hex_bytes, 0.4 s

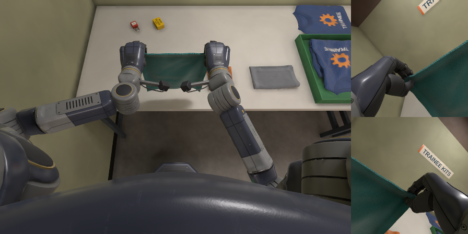R 115 503 434, 0 77 64, -1 -64 77, 0, tips 16 44 123, 19 58 126, 4 57 125, -12 51 122, -27 53 109. L -119 503 434, 0 77 64, 1 64 -77, 0, tips 16 -44 122, 23 -58 126, 4 -55 124, -13 -52 122, -27 -53 109. Base. Head 0 69. Camera 855, 0 93 36, 100 0 0

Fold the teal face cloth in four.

7FC720911800800800FFF8008008008008008008008008008008008008008008008058E9907800800800FFF800800800800800800800800800800800800800800800800800800800800
